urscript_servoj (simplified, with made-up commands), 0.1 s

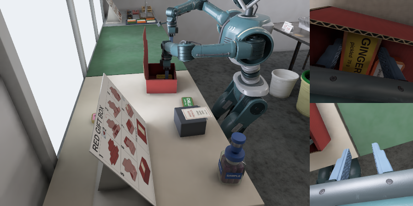R joints 120 54 -115 108 -74 84 -135, 434 -256 182, 0 0 -100, 6 -100 0, 40. L joints 85 -1 -101 72 -91 79 76, 460 -71 24, 0 1 -100, -4 100 1, 68. Torso joints 408. Base. Camera 437 1251 678, 7 -83 -55, -100 -7 -2
right: servoj([2.0964, 0.9488, -2.0157, 1.8840, -1.2852, 1.4740, -2.3490])
right: rq_move(163)
left: servoj([1.4905, -0.0192, -1.7630, 1.2553, -1.5890, 1.3720, 1.3285])
left: rq_move(98)
set_torso([0.408])
set_base([0.000, 0.000, 0.0000])

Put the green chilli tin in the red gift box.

right: servoj([2.0971, 0.9494, -2.0156, 1.8860, -1.2855, 1.4741, -2.3477])
left: servoj([1.5296, -0.0054, -1.7381, 1.2873, -1.5644, 1.4060, 1.3404])
